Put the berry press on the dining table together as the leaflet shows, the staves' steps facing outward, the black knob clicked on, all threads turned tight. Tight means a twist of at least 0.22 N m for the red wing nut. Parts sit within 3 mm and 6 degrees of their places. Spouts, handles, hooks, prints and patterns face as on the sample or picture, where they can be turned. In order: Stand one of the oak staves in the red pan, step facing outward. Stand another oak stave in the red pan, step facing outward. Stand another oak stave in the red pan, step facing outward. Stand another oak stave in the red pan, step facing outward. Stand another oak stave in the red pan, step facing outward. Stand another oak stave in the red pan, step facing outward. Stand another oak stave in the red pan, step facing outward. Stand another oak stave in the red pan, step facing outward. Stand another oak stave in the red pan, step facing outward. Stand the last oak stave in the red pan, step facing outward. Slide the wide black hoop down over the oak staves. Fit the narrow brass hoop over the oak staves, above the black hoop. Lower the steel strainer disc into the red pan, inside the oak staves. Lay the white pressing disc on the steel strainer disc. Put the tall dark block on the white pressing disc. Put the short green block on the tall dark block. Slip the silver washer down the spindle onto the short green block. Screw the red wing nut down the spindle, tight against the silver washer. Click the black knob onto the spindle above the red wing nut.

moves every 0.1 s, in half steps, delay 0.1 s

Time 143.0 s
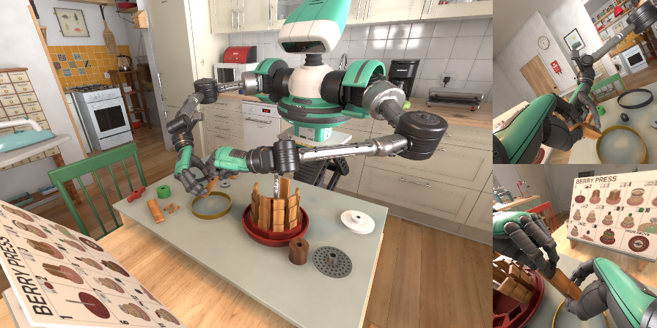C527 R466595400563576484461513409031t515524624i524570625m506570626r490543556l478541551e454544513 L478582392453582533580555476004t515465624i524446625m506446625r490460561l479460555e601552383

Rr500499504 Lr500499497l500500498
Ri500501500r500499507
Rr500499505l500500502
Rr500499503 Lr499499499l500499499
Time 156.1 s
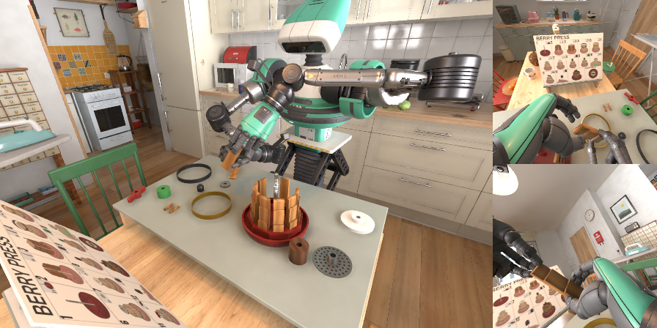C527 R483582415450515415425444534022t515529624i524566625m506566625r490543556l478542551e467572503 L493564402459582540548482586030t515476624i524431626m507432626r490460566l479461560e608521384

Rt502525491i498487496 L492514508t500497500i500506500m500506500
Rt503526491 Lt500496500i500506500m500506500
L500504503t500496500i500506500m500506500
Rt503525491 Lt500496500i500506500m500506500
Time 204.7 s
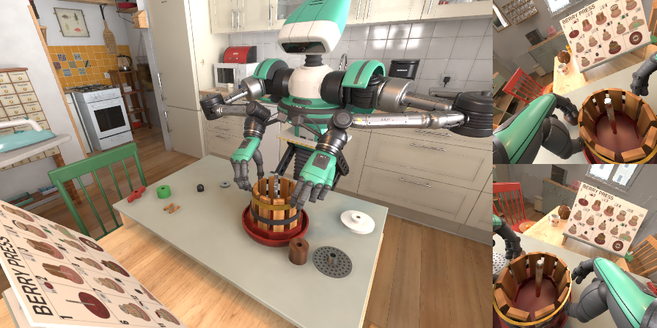C527 R502593400520596480431499427041t515519624i524575625m506575625r490540566l479539559e463558499 L533593377480597509545501589037t512479624i523426625m506428625r490459564l478460558e640542392

R482472518501496501500t501497500i500502500m500502500 L507468499499512499500t502503500i501497500m500496500r500500502l500500501
R473454530503492503500t500498500 L506450503496522499500t501504500m500496500l500500501
R463434545503484506500t499499500 L501436510494532497500
R460422557503480508500 L496434516493538496500i500499500
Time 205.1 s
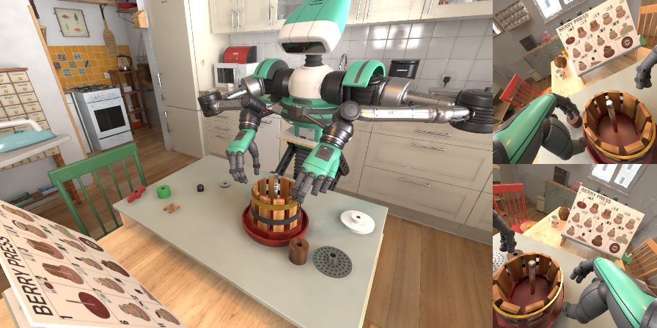C527 R498586404520596482434499424045t516517624i524577626m506577625r490540566l479539559e460556502 L534585377481598510554502584044t515482624i524424625m506424625r490459566l479461559e643540394

R460422559503478508500 L494448514494532494500
R466430554503478508500e476460555 L494466511496522496500
R475450540503484506500 L497482506499512499500
R484468524503490503500 L499492501500506500500
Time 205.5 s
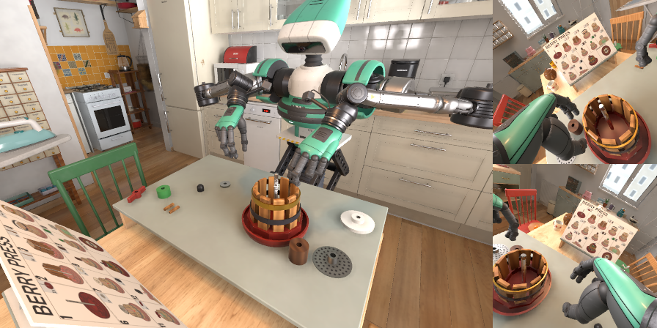C527 R490571416516598486447497416046t515517624i524577625m506577625r490540566l479539559e454548514 L534576380486599509570503571045t515483624i524423625m506423625r490459566l479461559e643539394

R493484513 L500498500
R496492504501498501500
hold
hold
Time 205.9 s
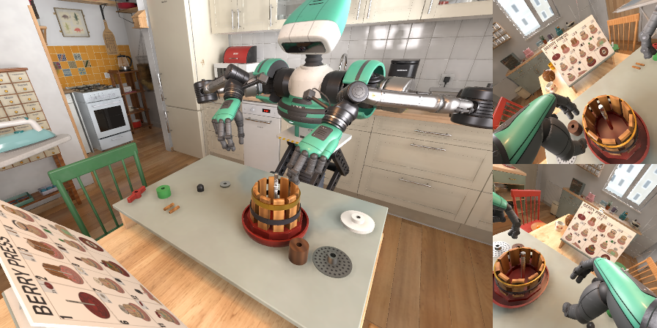C527 R488568418516598488449498414046t515517624i524577625m506577625r490540566l479539559e453546517 L534576380487599510571503570045t515483624i524423625m506423625r490459566l479461559e643538394

R500498500
hold
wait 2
B500501504
B498503516
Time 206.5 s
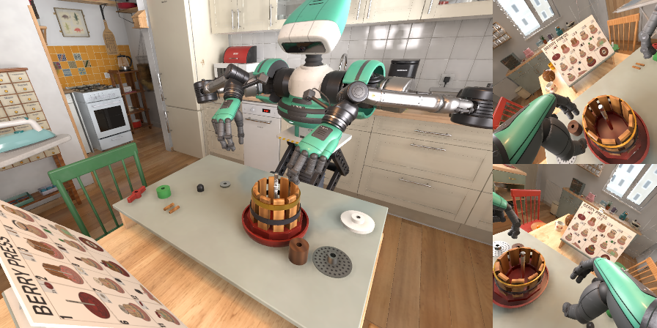C527 R488568418516598488449498414046t515517624i524577625m506577625r490540566l479539559e453546517 L534576380487599509571503570045t515483624i524423625m506423625r490459566l479461559e643538394

B496507534
B493510551
B492513562
B491514568
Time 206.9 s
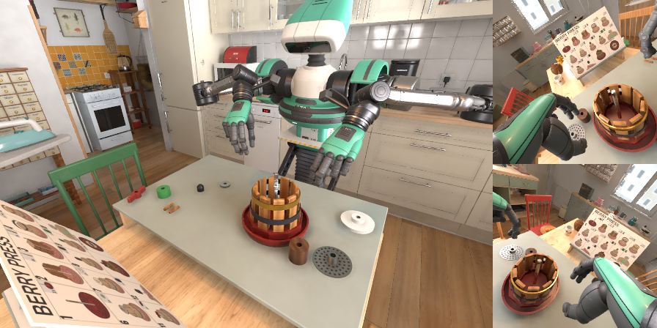C527 R501568409517598490459498409046t515517624i524577625m506577625r490540566l479539559e455546507 L550576376486599508563503577045t515483624i524423625m506423625r490459566l479461559e654538400

B492514568
B492513562
B494511551
B495507536
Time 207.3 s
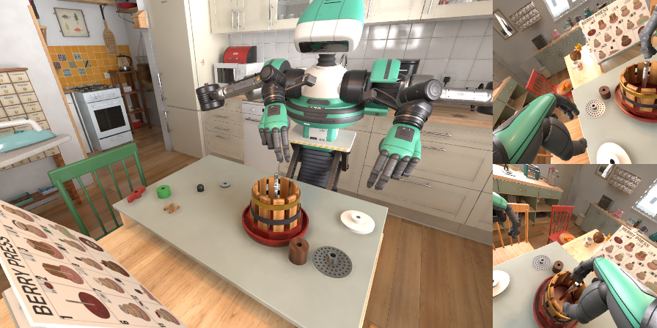C527 R526568397518598493477498403046t515517624i524577625m506577625r490540566l479539559e462546483 L580576373484599505548503588045t515483624i524423625m506423625r490459566l479461559e678538417

B498503518
hold
hold
hold
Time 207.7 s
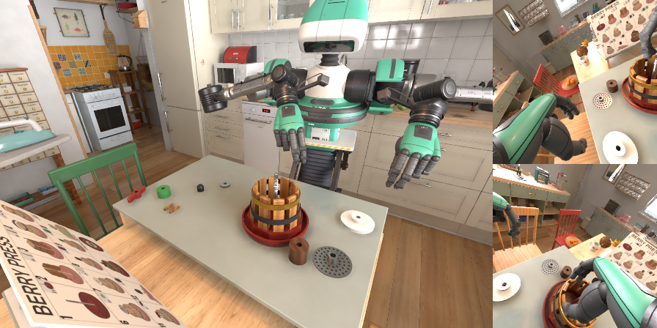C527 R532568394519598494481498402046t515517624i524577625m506577625r490540566l479539559e466546476 L588576374484599504544503590045t515483624i524423625m506423625r490459566l479461559e686538424

hold
hold
hold
hold
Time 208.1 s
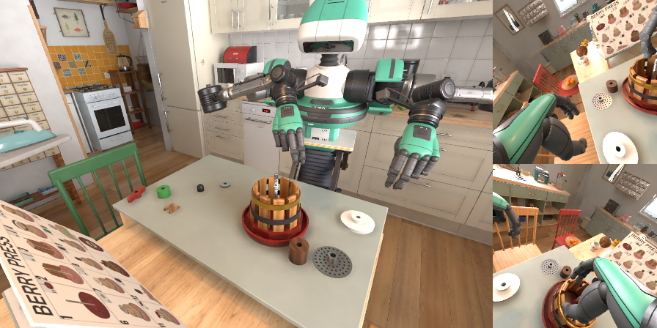C527 R532568394519598494481498402046t515517624i524577625m506577625r490540566l479539559e466546476 L588576374484599504544503590045t515483624i524423625m506423625r490459566l479461559e686538423

hold
R502508490501498502500t500501500 L496512506499504498500t500503500i500497500m500496500
R509518478t501510498i499495499m500496499r500500499 L494528512498508496500
R519536460501494506500t500503500i500497500m500498500r500501500 L488554521497516493500
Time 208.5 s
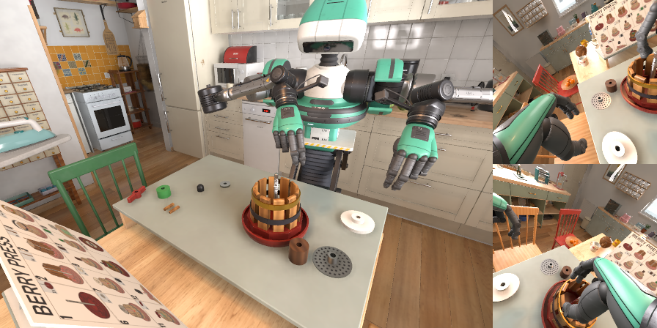C527 R532569393518598495482498402045t515517624i524577625m506577625r490540566l479539559e466546475 L587577374485599504545503589048t515485624i524422625m506421625r490459566l479461559e686538423

R524552444502492508500t500509499i500495500m500496500r500500499 L483576530496522491500
R530568428501490511500t501519496i499490499m500490498r500500497l500501498 L477598540494528487500
R534576417501488511500t500497500i500501500m500499500r500500501l500501500 L474608543493532486500
R537580414502488513500r500500501l500500501 L477602540494530487500
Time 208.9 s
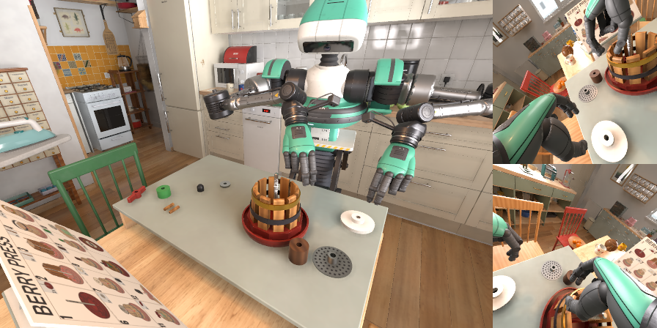C527 R537580381512599497488498401022t516532622i523568625m506569624r490540564l478539558e473549467 L584594381493600503560502580051t515486624i524420625m506419625r490459566l479461559e685541422

R536582412502488513500 L482586533496524491500
R537582414499488512500e574514447 L491560522497514495500
R534580417499488512500 L494536512498508496500
R528572429498490510500 L497516504
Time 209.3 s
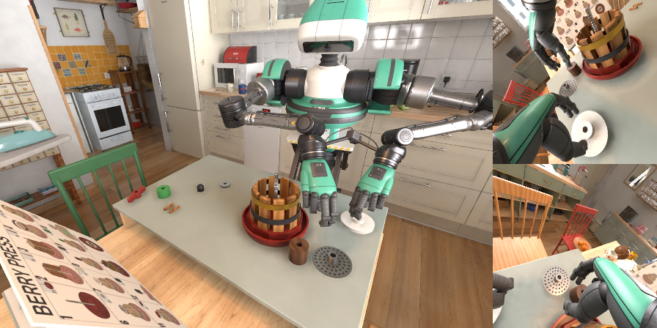C527 R544597363504600500497500400039t515520624i524574625m506573625r490540566l478539560e487553456 L581610387500600500571500570051t515486624i524420625m506419625r490459566l479461559e681547419

R523562445499494507500 L499506503
R514544464498496505500
R508528480
R503514492
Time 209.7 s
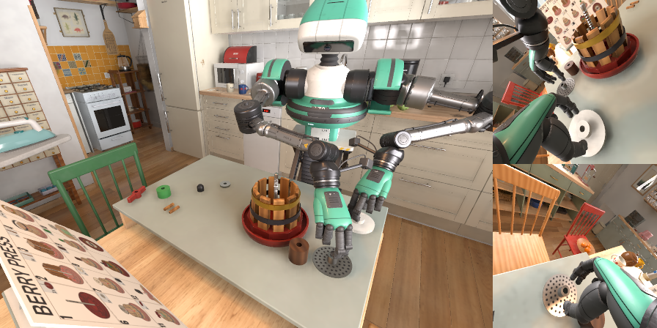C527 R548609353499600500502500400040t515519624i524574625m506573625r490540566l478539560e501556449 L581611387500600500572500570051t515486624i524420625m506419625r490459566l479461559e681548418

R501506497
R500502500500500500500
R500500500
L500500500
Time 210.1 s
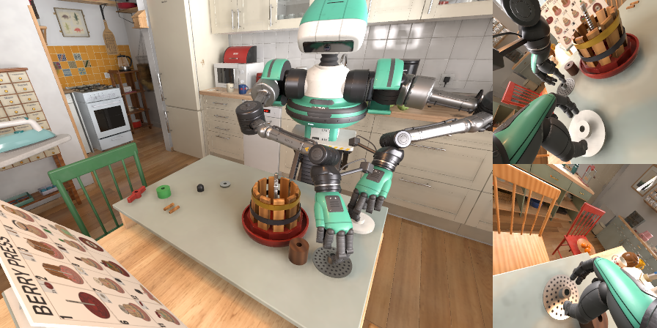C527 R548610352499600500502500400040t515519624i524574625m506573625r490540566l478539560e502557449 L581611387500600500572500570051t515486624i524420625m506419625r490459566l479461559e681547418

hold
L500500500
hold
R500504500
R501512502
R501520502
